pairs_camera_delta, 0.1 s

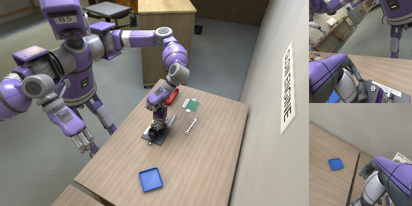R -256 128 653, 0 74 68, 78 42 -46, 69, tips 15 5 125, 21 89 125, 4 89 126, -12 89 122. L 4 34 908, 1 74 68, 92 -27 28, 0, tips 19 -35 107, 19 -56 108, 6 -44 64, -10 -43 56. Base. Camera 796, -1 -74 -68

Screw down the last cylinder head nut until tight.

R: position x=+0 y=+0 z=+0 grip=+1 thumb thumb_x=+0 thumb_y=+0 thumb_z=+0 index index_x=+0 index_y=+0 index_z=+0 middle middle_x=+0 middle_y=+0 middle_z=+0 ring ring_x=+0 ring_y=-1 ring_z=+0 | L: position x=+0 y=+0 z=+0 rotation rx=+0.0 ry=-1.4 rz=-1.3 thumb thumb_x=+2 thumb_y=-21 thumb_z=-15 index index_x=+5 index_y=+19 index_z=-15 middle middle_x=+0 middle_y=+0 middle_z=+0 ring ring_x=+0 ring_y=+0 ring_z=+1 | base forward=+0 left=+0 turn_left=+0.0
